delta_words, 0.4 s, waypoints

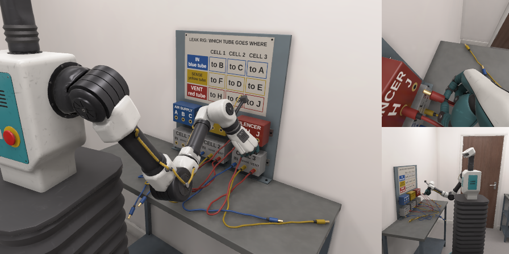R 221 467 981, 14 77 62, 73 34 -59, 0, tips 17 35 106, 19 55 108, 7 45 63, -10 43 56, -22 42 51. Base. Camera 636, 0 36 93, 100 -1 0

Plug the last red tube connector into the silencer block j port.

R right 6 down 3 away 7 tipnear 2 cw 1 tipleft 3t501505498i501496498m500500501r500500501l501499501
